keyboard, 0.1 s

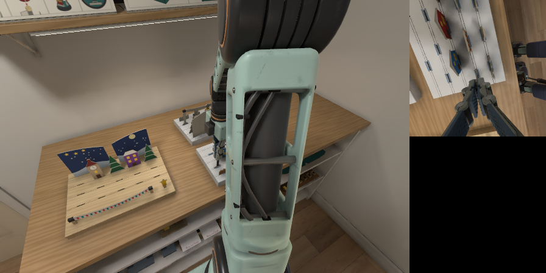R 51 529 471, 0 100 0, 46 0 -89, 2. Base. Head -27 43. Camera 636, 0 68 73, 100 0 0

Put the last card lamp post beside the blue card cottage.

> z12
